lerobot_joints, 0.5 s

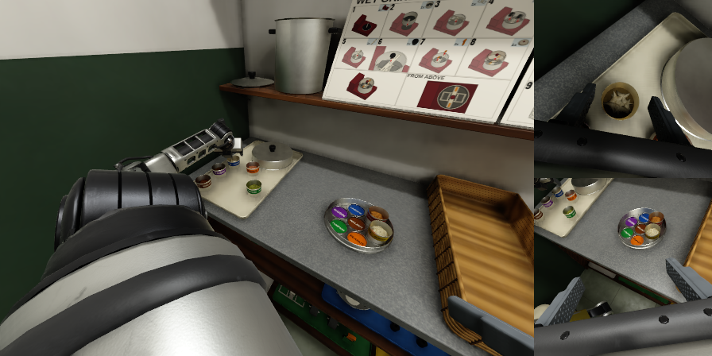R joints 54 31 -36 142 -111 89 25, 331 -16 272, 34 68 -65, 89 -45 -1, 110. L joints -26 62 36 83 -142 60 41, 342 735 79, 36 56 -75, 84 -54 0, 72. Torso joints 395. Base. Camera 88 72 481, 44 66 -62, 83 -55 0
{"right_j1.pos": 54.1, "right_j2.pos": 31.3, "right_j3.pos": -36.4, "right_j4.pos": 142.3, "right_j5.pos": -110.7, "right_j6.pos": 89.3, "right_j7.pos": 25.3, "right_grip.pos": 100, "left_j1.pos": -25.8, "left_j2.pos": 62.2, "left_j3.pos": 36.0, "left_j4.pos": 82.7, "left_j5.pos": -141.6, "left_j6.pos": 59.9, "left_j7.pos": 41.2, "left_grip.pos": 65, "t1.pos": 394.9, "forward.pos": 0.0, "left.pos": 0.0, "turn_left.pos": 0.0}

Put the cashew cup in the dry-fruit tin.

{"right_j1.pos": 54.1, "right_j2.pos": 31.3, "right_j3.pos": -36.4, "right_j4.pos": 142.3, "right_j5.pos": -110.7, "right_j6.pos": 89.3, "right_j7.pos": 25.3, "right_grip.pos": 100, "left_j1.pos": -23.7, "left_j2.pos": 60.6, "left_j3.pos": 31.1, "left_j4.pos": 80.0, "left_j5.pos": -143.5, "left_j6.pos": 55.8, "left_j7.pos": 42.5, "left_grip.pos": 65, "t1.pos": 395.0, "forward.pos": 0.0, "left.pos": 0.0, "turn_left.pos": 0.0}
